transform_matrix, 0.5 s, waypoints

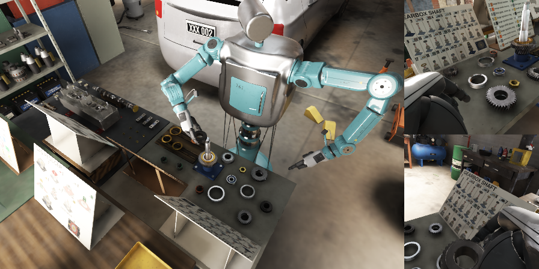R 491 -57 293, -24 43 -87, 87 50 0, 41, tips 15 9 125, 13 84 125, 6 45 63. L 264 362 130, -15 -52 -84, -96 28 0, 68, tips 15 10 124, 16 -102 125, 7 -44 74. Base. Camera 1075 396 1105, -54 -40 -74, -56 83 -4
right matrix: -0.432 0.869 -0.243 0.491 0.752 0.496 0.434 -0.057 0.497 0.004 -0.868 0.293; gripper: 0.041; thumb: 0.015 0.009 0.125; index: 0.013 0.084 0.125; middle: 0.006 0.045 0.063
left matrix: -0.237 -0.959 -0.152 0.264 -0.806 0.282 -0.520 0.362 0.542 -0.001 -0.840 0.130; gripper: 0.068; thumb: 0.015 0.010 0.124; index: 0.016 -0.102 0.125; middle: 0.007 -0.044 0.074
base: 0.000 0.000 0.000

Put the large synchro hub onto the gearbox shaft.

right matrix: -0.427 0.870 -0.247 0.454 0.754 0.493 0.434 -0.040 0.499 -0.001 -0.866 0.281; gripper: 0.025; thumb: 0.018 0.052 0.114; index: 0.020 0.042 0.115
left matrix: -0.237 -0.959 -0.152 0.263 -0.806 0.282 -0.520 0.362 0.542 -0.001 -0.841 0.130; gripper: 0.067; middle: 0.006 -0.043 0.075
